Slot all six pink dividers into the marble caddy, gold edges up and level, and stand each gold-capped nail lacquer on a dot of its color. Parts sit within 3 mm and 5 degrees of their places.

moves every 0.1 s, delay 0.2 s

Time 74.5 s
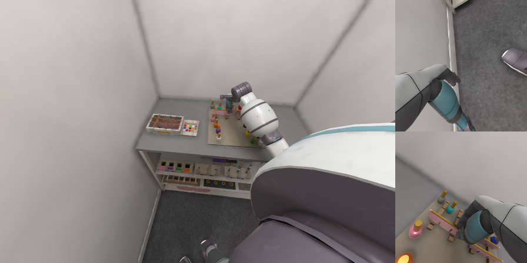C548 R554646436500600500509500600000t521548653i529569654m506568655e601628313 L413814195503584447536449422119t522514652i530370654m506370654e452653164 E468549

hold
hold
R493490500500497500500
R485481499500494500500
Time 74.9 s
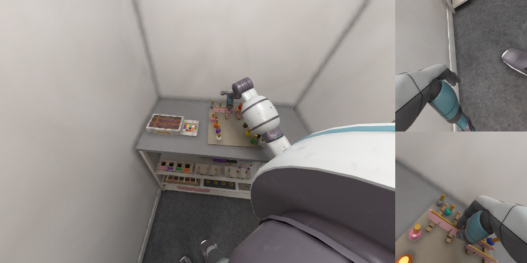C548 R554643436500600500509500600000t521548653i529569654m506568655e601628313 L413814194503584446536449422119t522514652i530370654m506370654e452653164 E468549

R470477498500488501500
R458483496500483501500
R451487496501481501500
R450492496501480501500
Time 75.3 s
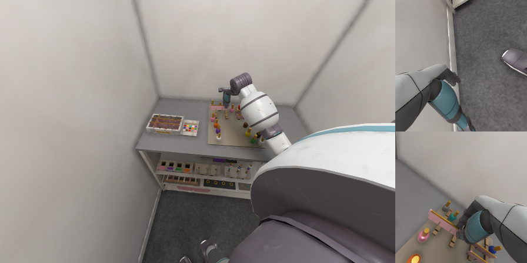C548 R543635435500600500493500600000t521548653i529569654m506568655e599626318 L413814195503584446536449422119t522514652i530370654m506370654e452653164 E468549

R449495496500480501500
R449497496500480501500
R449499496500480501500t500507498
R449501496500479501500
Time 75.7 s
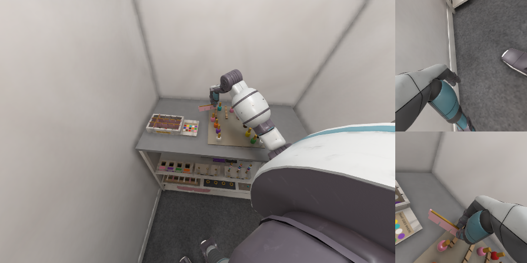C548 R522632434499600501465499594000t521548653i529569654m506568655e593624325 L413814195503584446536449422119t522514652i530370654m506370654e452653164 E468549

R449501496501479502500
R449501496501480502500
R449503496500480501500
R448504497500480501500e470499515
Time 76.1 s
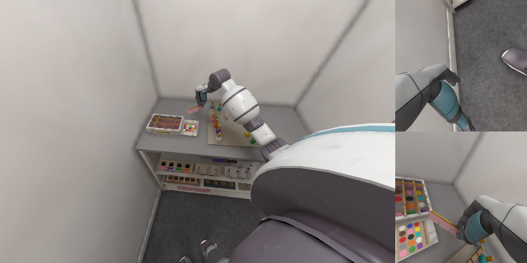C548 R500633432498600502439498579000t521548653i529569654m506568655e585623331 L413814195503584446536449422119t522514652i530370654m506370654e452653164 E468549

R449504497501480501500e468499514
R449505496500480502500
R450504496501480502500
R450506496501480501500
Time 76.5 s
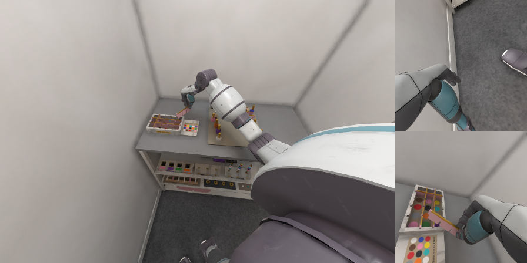C548 R479634430497600501418497558000t521548653i529569654m506568655e572621338 L414814194503584446536449422119t522514652i530370654m506370654e452653163 E468549

R450508496500480501500
R450506496500480501500
R450509496501480501500
R452510496501481501500
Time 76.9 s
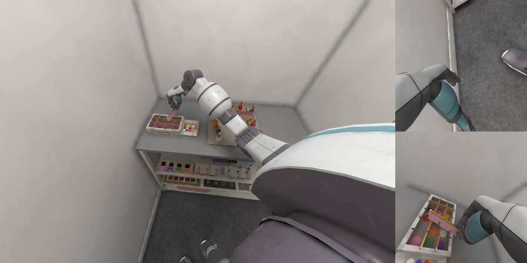C548 R457637429496600501405496531000t521548653i529569654m506568655e557618344 L413814194503584446536449422119t522514652i530370654m506370654e452653163 E468549

R463512497500486501500
R476511498500491501500
R489508499500495501500
hold
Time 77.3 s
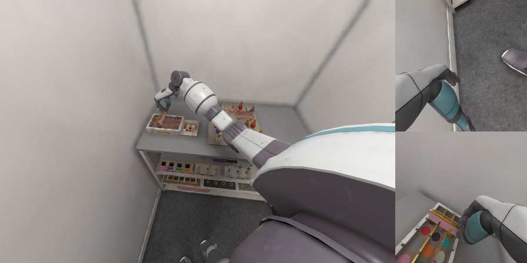C548 R441642427495600500401495510000t521548653i529569654m506568655e543614348 L414814194503584446536449422119t522514652i530370654m506370654e452653163 E468549

hold
Rt499507498m500496498
hold
R500502500
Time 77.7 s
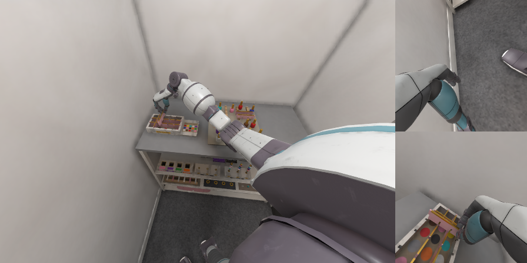C548 R440642427494600500401494508000t521548653i529569654m506568655e542614348 L413814194503584447536449422119t522514652i530370654m506370654e452653163 E468549

R500504500
R500505500
R500505499501500500500
hold
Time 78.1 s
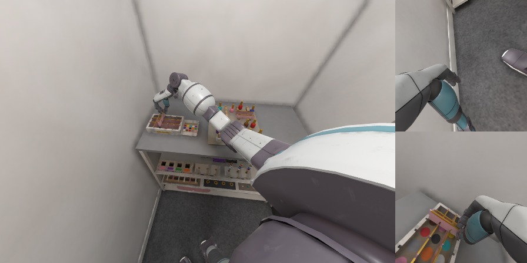C548 R440644427494600500401494508000t521548653i529569654m505568654e542614347 L414814194503584446536449422119t522514652i530370654m506370654e452653163 E468549

hold
hold
hold
R500503501498499500500
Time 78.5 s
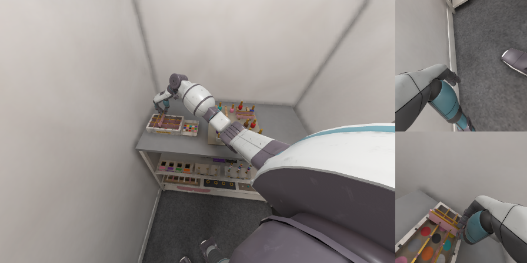C548 R440644427494600501401494508000t521548653i529569654m505568654e542615347 L413814194503584447536449422119t522514652i530370654m506370654e452653163 E468549

R500506501497499500500
R499506501
R500505500
hold
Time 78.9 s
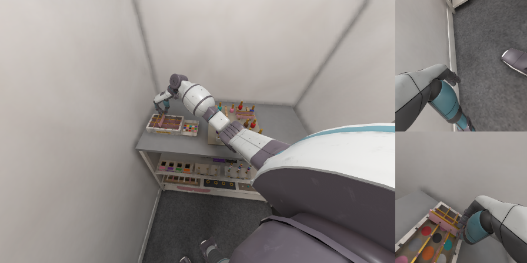C548 R440646427494600498400494507000t521548653i529569654m505568654e541614347 L414814194503584446536449422119t522514652i530370654m506370654e452653163 E468549

hold
R500500500
hold
hold
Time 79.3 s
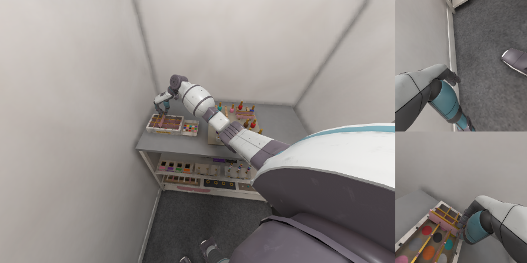C548 R440647427494600499400494508000t521548653i529569654m505568654e541615347 L413814194503584447536449422119t522514652i530370654m506370654e452653163 E468549

hold
R500503500
R500507500501500499500
R500508500
R499506500501499500500
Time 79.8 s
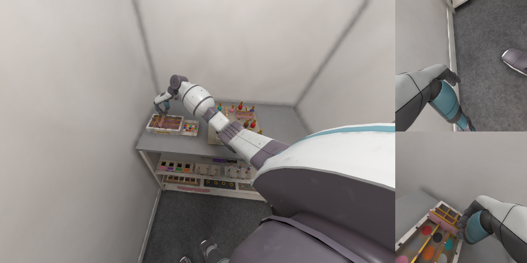C548 R440648427494600499400494508000t521548653i529569654m505568654e541615347 L413814194503584447536449422119t522514652i530370654m506370654e452653163 E468549

hold
hold
hold
R501499500499501500500
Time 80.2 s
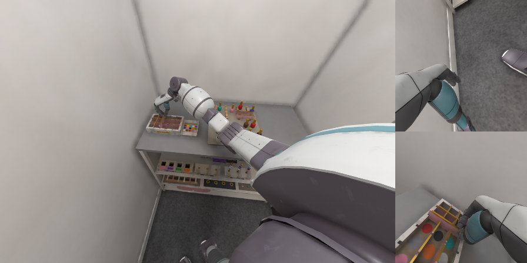C548 R440650427495600500400495507000t521548653i529569654m505568654e541615346 L414814194503584446536449422119t522514652i530370654m506370654e452653163 E468549

hold
R500501500
R499503499
R500503499
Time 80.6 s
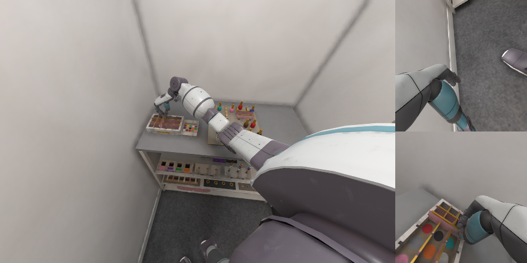C548 R440650427495600499400495508000t521548653i529569654m505568654e541615346 L413814194503584447536449422119t522514652i530370654m506370654e452653163 E468549

R500501500
hold
hold
hold
R500501500
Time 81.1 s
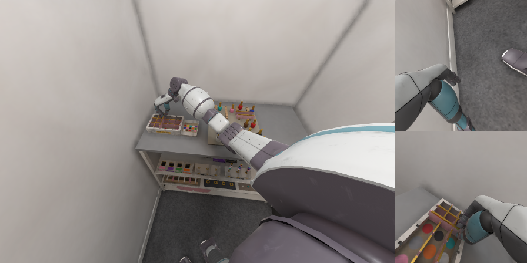C548 R440651427495600499400495508000t520548653i529569654m505568654e541615346 L414814194503584447536449422119t522514652i530370654m506370654e452653163 E468549

R500503500
R500504500501500500500
R500503500
hold
R500500500
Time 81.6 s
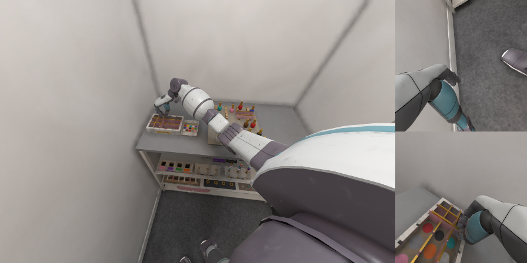C548 R440652427495600500400495507000t520548653i529569654m505568654e541616346 L414814194503584446536449422119t522514652i530370654m506370654e452653163 E468549

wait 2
R500502500499500499500
R500504500
R500504500
hold
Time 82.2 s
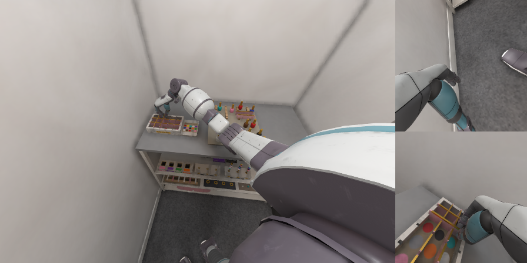C548 R440653427495600499400496508000t520548653i529569654m505568654e541616346 L413814194503584447536449422119t522514652i530370654m506370654e452653163 E468549

hold
R500502500t500503499i500498499m500499499
Rt500499500i500499500m500499500
Ri500501500m500501500
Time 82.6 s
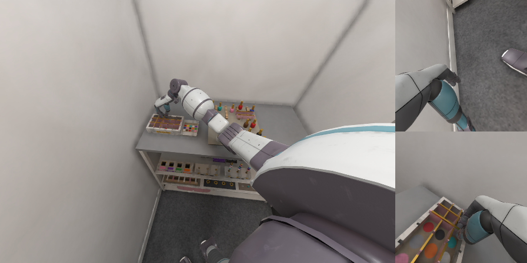C548 R440653427495600499400496507000t521548653i529569654m505568654e541616346 L414814194503584447536449422119t522514652i530370654m506370654e452653164 E468549

R500500500
R501497501t500500499i500502500m500502501
R500493501t500499500i500502500m500502501
R500486500t500495500i500505500m500506500
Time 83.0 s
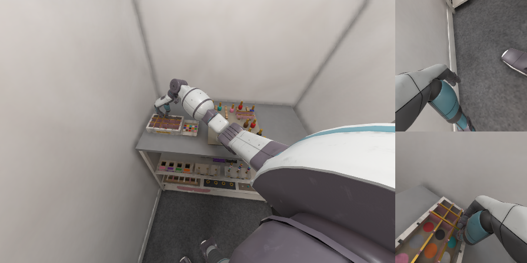C548 R440653427496600499400496507003t521546654i529570655m505569654e541616346 L414814194503584446536449422119t522514652i530370654m506370654e452653163 E468549

R502482500500501500500
R512481500500504500500i500503500
R524483501500507500500t501499500
R539488501499511500500i500499500
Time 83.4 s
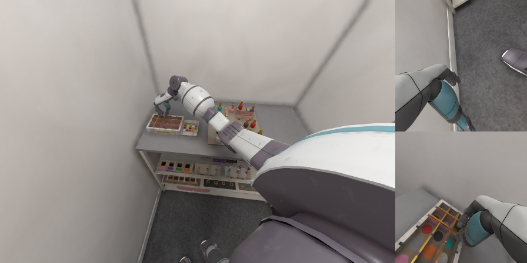C548 R442646427496600500401496510013t520542654i529575654m505574654e543615347 L414814194503584447536449422119t522514652i530370654m506370654e452653163 E468549

R549491502499514500500m501500500
R553494502499515500500
R554495501500515499500
R554496501500515499500e541509483
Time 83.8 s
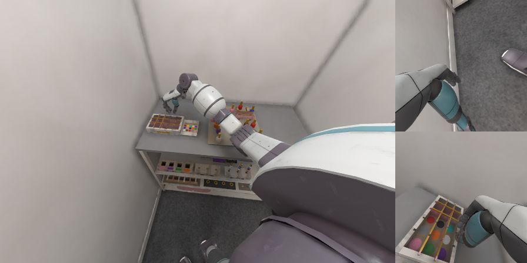C548 R461642428496600500404496528013t521542653i529574655m506575654e560619343 L413814194503584447536449422119t522514652i530370654m506370654e452653163 E468549

R553497502499516500500
R553499502499516500500
R554499502500516499500
R554499502500515499500
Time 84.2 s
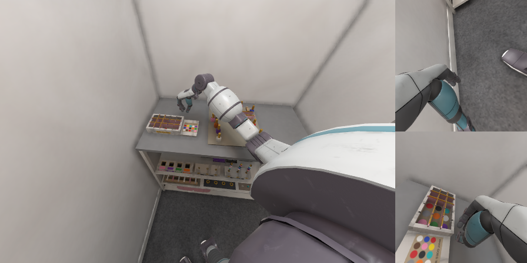C548 R484641429496600500413496550012t521542653i529574654m506575654e577622335 L414814194503584447536449422119t522514652i530370654m506370654e452653163 E468549

R554499502499515499500
R554501501499515499500
R554501501500516499500e530501479
R554501502500516499500e528501479
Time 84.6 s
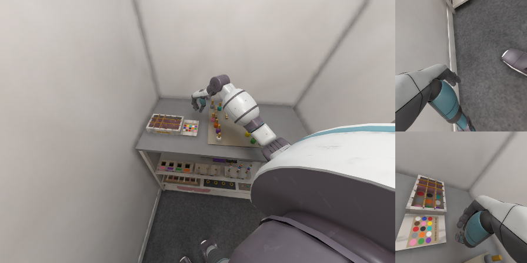C548 R507640429497600500427497568012t521542653i529574654m506575654e593622327 L413814194503584447536449422119t522514652i530370654m506370654e452653163 E468549

R554501502500515499500e527500481
R554503502499515499500e525499481
R554502502499516499500
R554500502500516499500
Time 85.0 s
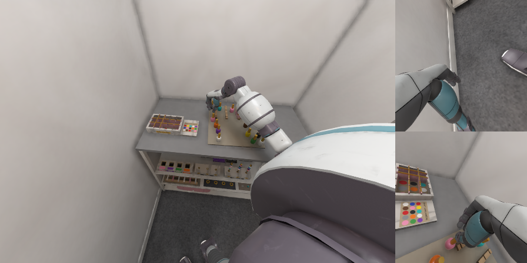C548 R530641429497600500444498583012t521542654i529574654m506575654e604623318 L414814194503584446536449422119t522514652i530370654m506370654e452653163 E468549

R553505501500516498500
R553505501500515499500
R553503502500515499500
R554504502499516499500
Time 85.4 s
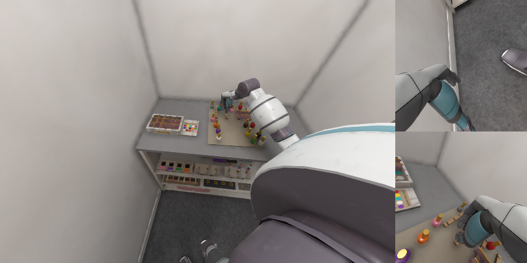C548 R552642430498600501465498594012t521542654i529574654m506575654e613622310 L413814195503584447536449422119t522514652i530370654m506370654e452653164 E468549

R553505502499516499500
R553507502500516499500
R553508502500515498500
R552509502500515498500
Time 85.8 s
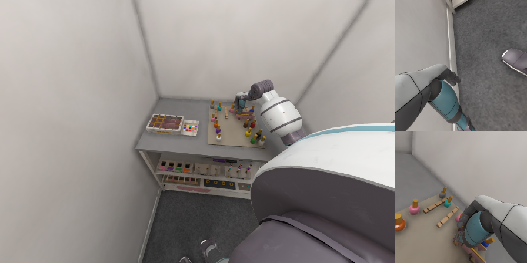C548 R575644431498600500487499599012t521542654i529574654m506575654e618623303 L413814195503584447536449422119t522514652i530370654m506370654e452653164 E468549

R548511502500514499500
R536514501500511499500
R524514501500507499500
R511509501
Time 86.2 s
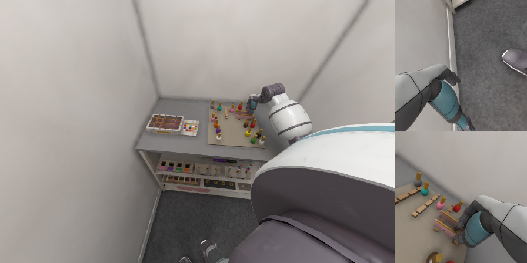C548 R595649432499600500507500600012t521542654i529574654m506575654e620623298 L413814195503584447536449422119t522514652i530370654m506370654e451653164 E468549

R503503500500501499500
R499500500
hold
R500502500
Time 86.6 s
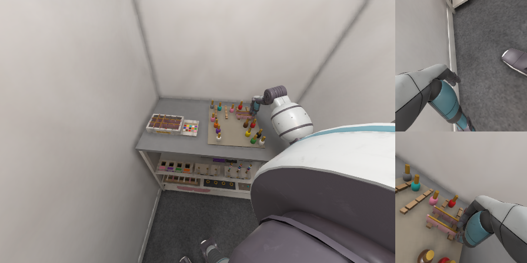C548 R598651432500600500510500600012t521542654i529574654m506575654e620624297 L413814195503584447536449422119t522514652i530370654m506370654e452653164 E468549

R500507500
R500513499
R500515500
R500512500
